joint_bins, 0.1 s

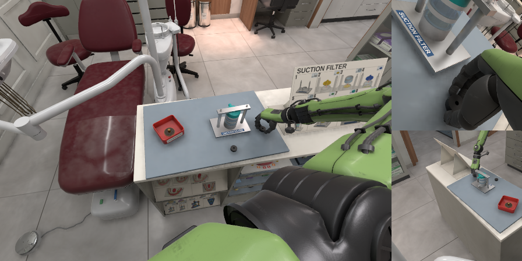R joints -52 90 82 13 82, 359 -549 28, 2 -1 -100, 99 17 2, 25, tips 16 27 125, 24 66 125, 6 67 125, -10 40 66. Torso joints 722. Base. Camera 113 -38 668, 50 -30 -81, -52 -86 0

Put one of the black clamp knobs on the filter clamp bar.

128 128 128 128 128 13 130 141 122 127 122 126 127 122 125 128 128 126 128 128 128 128
